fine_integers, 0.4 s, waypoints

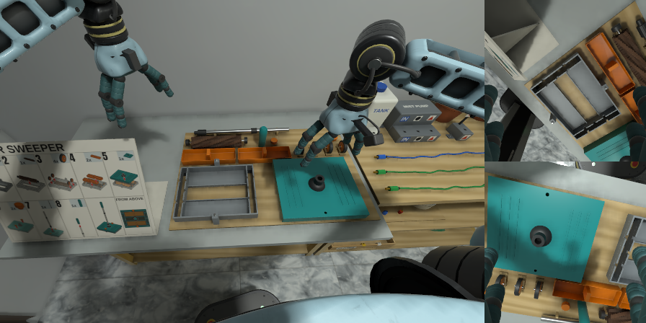R 374 -294 264, 0 0 -100, 0 100 0, 112, tips 19 -66 131, 19 66 131, -19 66 131, -19 -66 131. L 560 99 339, 0 0 -100, 64 -76 0, 112, tips 19 66 131, 19 -66 131, -19 -66 131, -19 66 131. Base. Camera 127 -21 621, 59 -16 -79, -26 -97 0
37370,-29355,26373,8,-31377,-15,11170,1859,-6584,13116,1857,6567,13122,-1857,6567,13122,-1857,-6569,13122,55975,9884,33903,-29498,-10774,48,11170,1857,6611,13104,1857,-6608,13104,-1857,-6608,13104,-1857,6614,13101,0,0,0

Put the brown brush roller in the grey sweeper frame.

37224,-29492,26427,3,-31403,-13,11170,1858,-6583,13117,1857,6567,13123,-1857,6567,13123,-1857,-6567,13123,55904,9827,33957,-29532,-10664,36,11170,1857,6611,13104,1857,-6608,13104,-1857,-6608,13104,-1857,6614,13101,8042,6991,-93
